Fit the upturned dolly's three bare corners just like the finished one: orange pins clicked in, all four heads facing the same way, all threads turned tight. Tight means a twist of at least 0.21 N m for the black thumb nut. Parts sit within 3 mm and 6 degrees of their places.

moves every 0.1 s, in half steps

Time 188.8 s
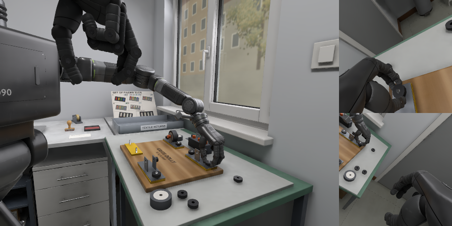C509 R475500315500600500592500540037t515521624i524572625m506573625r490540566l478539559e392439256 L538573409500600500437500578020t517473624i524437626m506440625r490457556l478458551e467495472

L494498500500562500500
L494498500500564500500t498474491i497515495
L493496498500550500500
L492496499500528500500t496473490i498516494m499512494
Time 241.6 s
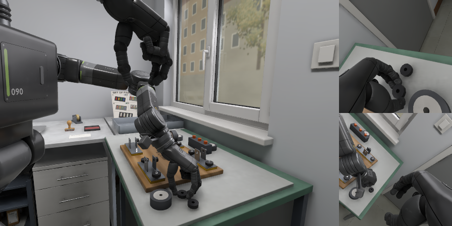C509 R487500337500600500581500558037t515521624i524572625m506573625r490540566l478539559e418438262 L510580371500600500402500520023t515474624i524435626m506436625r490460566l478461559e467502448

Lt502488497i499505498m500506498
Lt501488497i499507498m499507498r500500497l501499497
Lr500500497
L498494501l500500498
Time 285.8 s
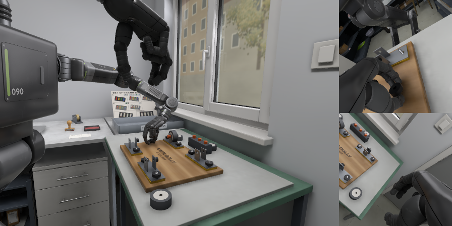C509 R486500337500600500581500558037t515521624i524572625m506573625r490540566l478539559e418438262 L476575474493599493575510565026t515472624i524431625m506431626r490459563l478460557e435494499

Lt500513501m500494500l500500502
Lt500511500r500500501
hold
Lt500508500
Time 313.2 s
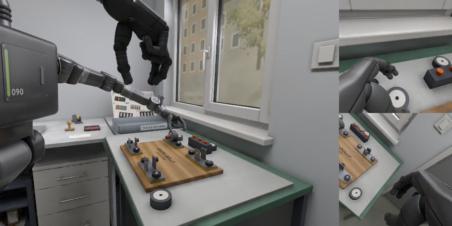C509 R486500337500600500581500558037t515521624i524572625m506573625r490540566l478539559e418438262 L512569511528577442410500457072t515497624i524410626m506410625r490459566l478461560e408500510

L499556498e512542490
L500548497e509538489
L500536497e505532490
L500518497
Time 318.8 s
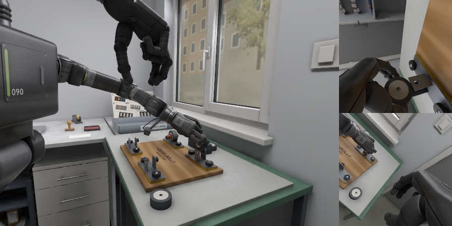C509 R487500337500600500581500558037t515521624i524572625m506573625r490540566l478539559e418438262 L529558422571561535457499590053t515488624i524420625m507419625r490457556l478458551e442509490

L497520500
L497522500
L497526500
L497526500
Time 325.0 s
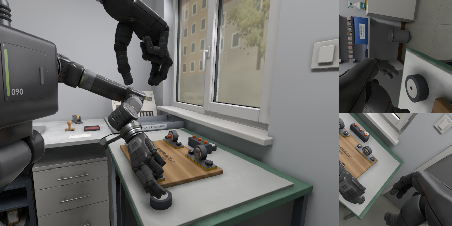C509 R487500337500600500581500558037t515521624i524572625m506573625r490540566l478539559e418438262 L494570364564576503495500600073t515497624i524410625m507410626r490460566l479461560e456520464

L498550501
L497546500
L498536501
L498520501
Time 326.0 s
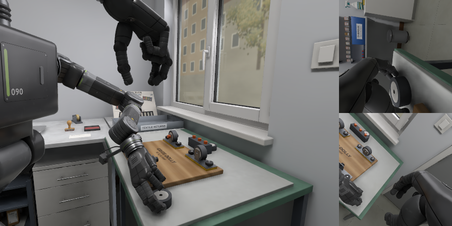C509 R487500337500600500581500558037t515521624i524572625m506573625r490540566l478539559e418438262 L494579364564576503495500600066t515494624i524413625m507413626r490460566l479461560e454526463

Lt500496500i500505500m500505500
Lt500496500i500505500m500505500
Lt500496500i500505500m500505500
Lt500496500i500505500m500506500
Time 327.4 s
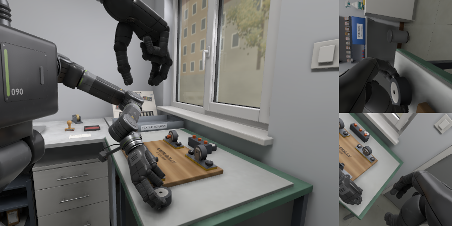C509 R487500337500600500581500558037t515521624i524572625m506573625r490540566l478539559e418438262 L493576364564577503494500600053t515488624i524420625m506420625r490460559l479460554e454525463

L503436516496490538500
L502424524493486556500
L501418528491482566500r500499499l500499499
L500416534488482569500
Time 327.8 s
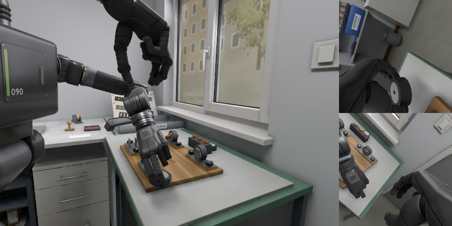C509 R487500337500600500581500558037t515521624i524572625m506573625r490540566l478539559e418438262 L493563368533594505485500599053t515488624i524421625m506420625r490459558l478459552e460509466

L498420541485482568500
L496434554482482568500m501512498r500499499l500499499
L492454567482482568500
L488476579479484568500
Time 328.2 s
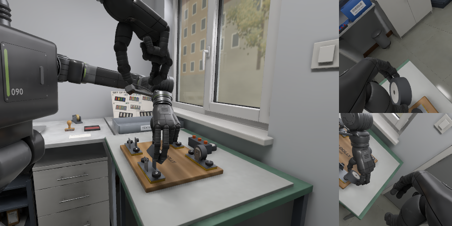C509 R487500337500600500581500558037t515521624i524572625m506573625r490540566l478539559e418438262 L491550378486599495472501596053t515488624i524421625m507420626r490458556l478458551e457503473

L485492587477484568500
L485508584475482566500e460536540
L486524576476484561500e462540530
L488532563476486552500e469542519
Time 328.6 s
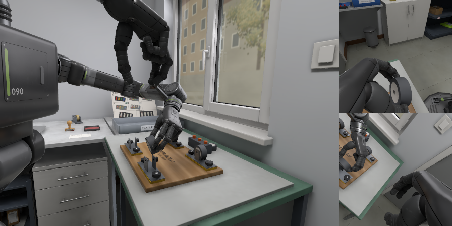C509 R487500337500600500581500558037t515521624i524572625m506573625r490540566l478539559e418438262 L487551395445580476461501592053t515488624i524421625m507420626r490458556l478458551e449510482

L488532545481490540500e478536508
L494522526488492526500
hold
L497500503
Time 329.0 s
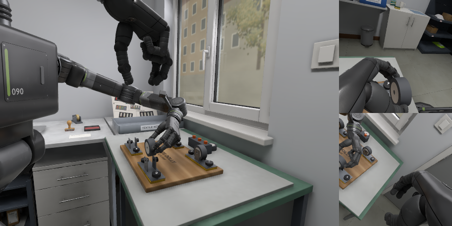C509 R487500337500600500581500558037t515521624i524572625m506573625r490540566l478539559e418438262 L485555401432564465455501589053t515488624i524421625m507420626r490458556l478458551e446516483

hold
L497498500
hold
hold
L497498497
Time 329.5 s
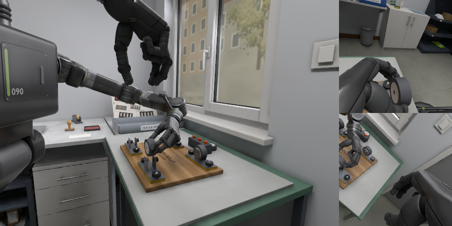C509 R487500337500600500581500558037t515521624i524572625m506573625r490540566l478539559e418438262 L485555401432564465455501589053t515488624i524421625m507420626r490458556l478458551e446516483

hold
hold
hold
L499502498500500503500
L499506498500498506500
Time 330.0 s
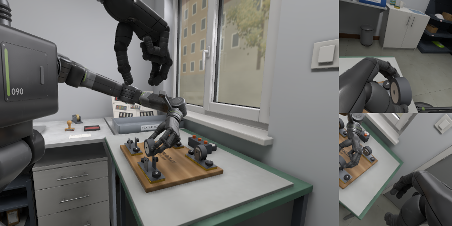C509 R487500337500600500581500558037t515521624i524572625m506573625r490540566l478539559e418438262 L485556400431564465455500589053t515488624i524421625m507420626r490458556l478458551e446516483

L499508498498498507500
L498510501
L498514501498500501500
L498518501
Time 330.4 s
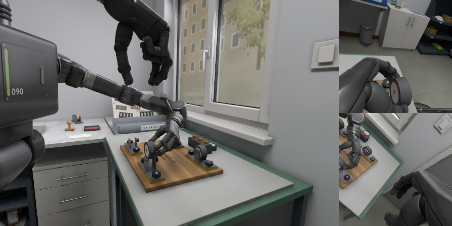C509 R487500337500600500581500558037t515521624i524572625m506573625r490540566l478539559e418438262 L485558400429561464454500589053t515488624i524421625m507420626r490458556l478458551e446518481

L497522500
L497526500
L497528500
L499528498
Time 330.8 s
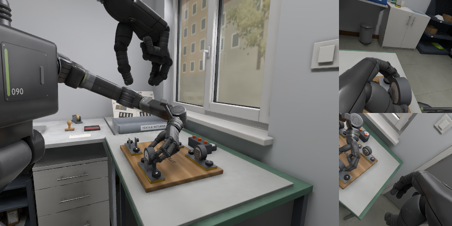C509 R487500337500600500581500558037t515521624i524572625m506573625r490540566l478539559e418438262 L485564400429561464455500589053t515488624i524421625m507420626r490458556l478458551e446521480

L498526501
L498520501
L497510500
hold
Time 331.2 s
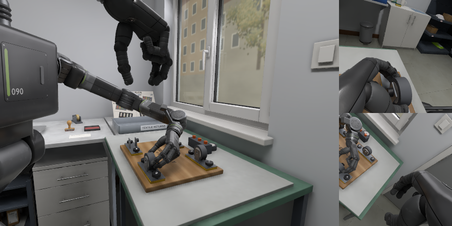C509 R487500337500600500581500558037t515521624i524572625m506573625r490540566l478539559e418438262 L485568400429561464455500589053t516488624i524421625m507420626r490458556l478458551e446523479

L497502500
hold
Lt501482498i498508499m500509498r500499499
Lt500494500i499503500m500503500r500499500
Lt500501500i500499500m500499500r500501500
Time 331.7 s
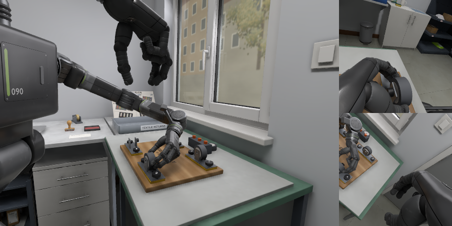C509 R487500337500600500581500558037t515521624i524572625m506573625r490540566l478539559e418438262 L485568400429561464455500589054t516489625i524420625m507420626r490457556l478458551e446523479

Lt499501500i500499500r500501500
Lt499501500i500498500m500498500
Lt499502500i500498500m500497500
Lt500505500i500494500m500494500r500500502l500501501
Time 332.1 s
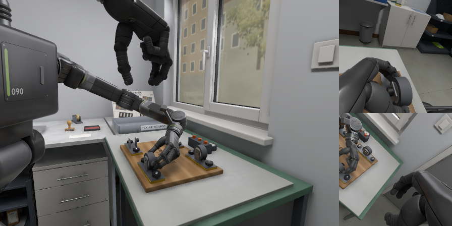C509 R487500337500600500581500558037t515521624i524572625m506573625r490540566l478539559e418438262 L485569400429561464455500589060t516492625i524418625m507417626r490458556l478458551e446523479

Lt500508500i500491500m500492500r500500504l501503503
Lt500505500i500493500r499499505l500501503
Lr500501506l501501505
Lr500500504l501501504
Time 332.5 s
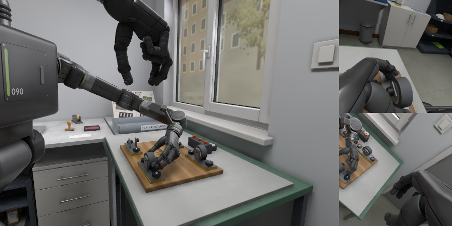C509 R487500337500600500581500558037t515521624i524572625m506573625r490540566l478539559e418438262 L485569400429561464455500589073t516497625i524410625m507410626r490459562l478460555e446523479

Lt499499500m499500500r500500502l500501502
Li499500500r500500502l500500502
Ll500500502
hold
Lr500501501
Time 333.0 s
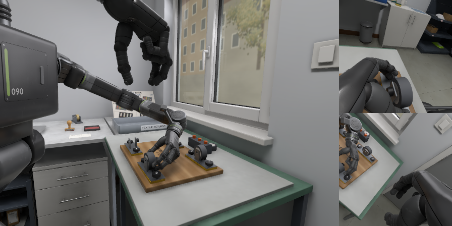C509 R487500337500600500581500558037t515521624i524572625m506573625r490540566l478539559e418438262 L485568400429561464455500589072t515497625i523410625m506410626r490459565l478461559e446523479

Ll500500501
Lr500501501
L501490502
L510476505
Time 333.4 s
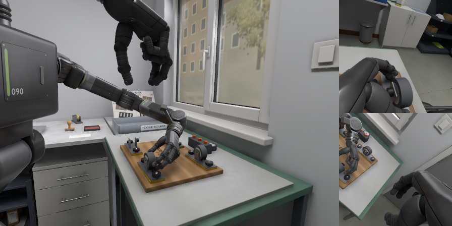C509 R487500337500600500581500558037t515521624i524572625m506573625r490540566l478539559e418438262 L485567400429561464455500589072t515497625i523410625m506410626r490460566l478461559e446523479

L520460514502500496500e511474506
L529450525505500490500
L542448543511500480500
L556456562517500467500
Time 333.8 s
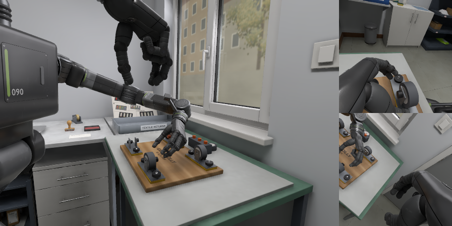C509 R487500337500600500581500558037t515521624i524572625m506573625r490540566l478539559e418438262 L493558407436570468454500589072t515497625i523410625m506410626r490460566l478461559e448516481

L567464577520500459500
L573470588523502456500
L577476592525502455500e503456513
L577484592523502454500e502462511
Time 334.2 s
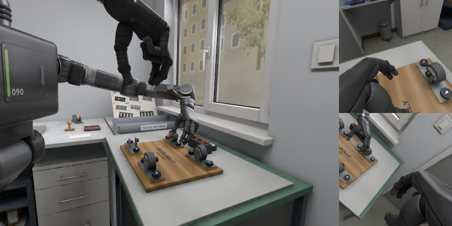C509 R487500337500600500581500558037t515521624i524572625m506573625r490540566l478539559e418438262 L510554425462590481455500589072t515497625i523410625m506410626r490460566l478461559e449508484

L576490591523500454500
L576496591523500454500
L576496591525502452500
L576498591526502454500
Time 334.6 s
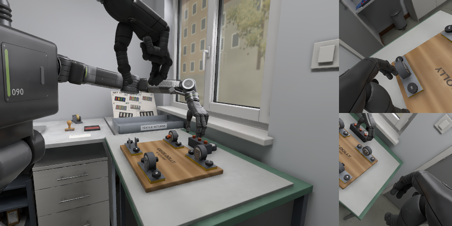C509 R487500337500600500581500558037t515521624i524572625m506573625r490540566l478539559e418438262 L528554445494600497456500590072t515497625i523410625m506410626r490460566l478461559e448503485

L576504588525500455500
L574516586523500454500e500502500
L569528583523500454500
L562540576522502458500
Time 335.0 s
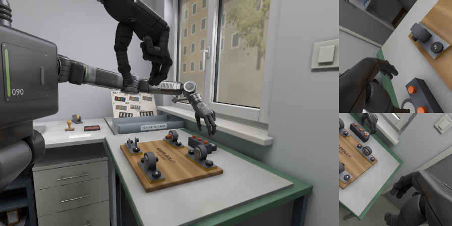C509 R487500337500600500581500558037t515521624i524572625m506573625r490540566l478539559e418438262 L545558463526596513456500590072t515497625i523410625m506410626r490460566l478461559e448504485

L551544562518502463500
L538536544513500473500
L522520526508500482500
L508508509503500492500
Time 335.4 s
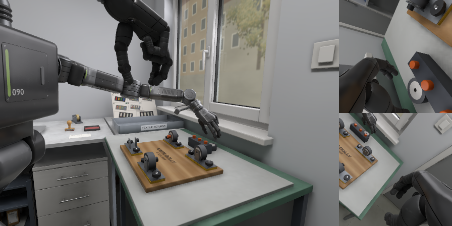C509 R487500337500600500581500558037t515521624i524572625m506573625r490540566l478539559e418438262 L553564472542589520457500590072t515497625i523410625m506410626r490460566l478461559e449509483

hold
hold
hold
hold
L497518497
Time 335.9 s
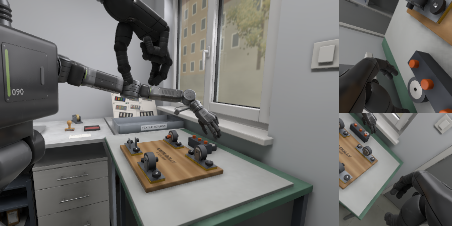C509 R487500337500600500581500558037t515521624i524572625m506573625r490540566l478539559e418438262 L553564472542588520457500590072t515497625i523410625m506410626r490460566l478461559e449509483

L497538497
L497552497
L499550498
L499544498
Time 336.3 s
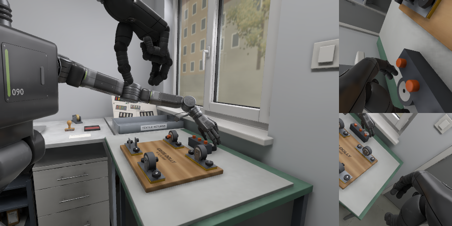C509 R487500337500600500581500558037t515521624i524572625m506573625r490540566l478539559e418438262 L553574472542589520457500590072t515497625i523410625m506410626r490460566l478461559e450514479

L497534500
L497520500
hold
Li501500500
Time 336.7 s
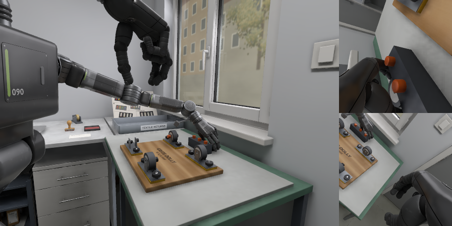C509 R487500337500600500581500558037t515521624i524572625m506573625r490540566l478539559e418438262 L553579472542589520457500590072t515497625i523410625m506410626r490460566l478461559e451517477

L499498498502500499500
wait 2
Lt500499500i500503500m500502500
Lt500496500i500505500m500505500
Li500505500
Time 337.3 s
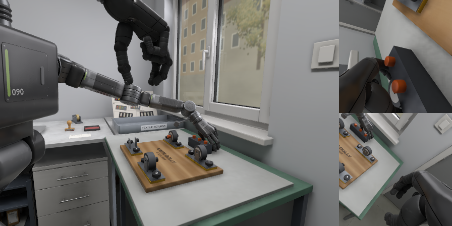C509 R487500337500600500581500558037t515521624i524572625m506573625r490540566l478539559e418438262 L553579472542588521456500590069t515496625i523412625m506412626r490460566l478461559e451517477

Li500505500m500505500
Lt500497500i500505500m500505500
Lt500497500i501505500m500505500
Lt500496500i501505500m500506500
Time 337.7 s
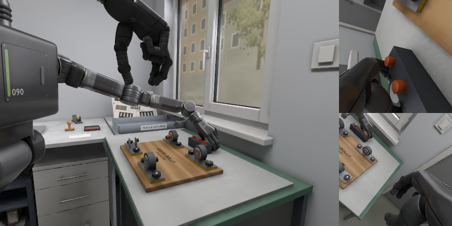C509 R487500337500600500581500558037t515521624i524572625m506573625r490540566l478539559e418438262 L553579472542588521456500590059t515492625i523418625m506418626r490460566l478461559e451517477

Li501505500m500506500
Lt500501500i500505500m500501499
Lt500496500i500502500m500502499
Lt501486499i500504500m500506498r500500498l501500498
Lt501477497i499508499m500510498r500500497
